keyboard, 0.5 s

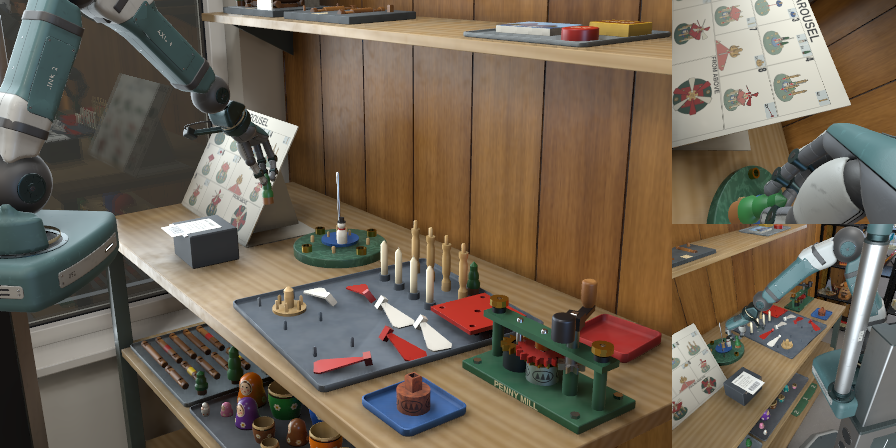R -164 448 1705, 29 95 -6, 37 -5 93, 8, tips 15 34 124, 24 56 126, 6 56 125. Base. Camera 637, -1 31 95, 100 3 0

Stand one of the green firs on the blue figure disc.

> d97 f46 w38 e4 x8 thumb -1 3 0 index 0 -1 -1 middle 1 -1 0
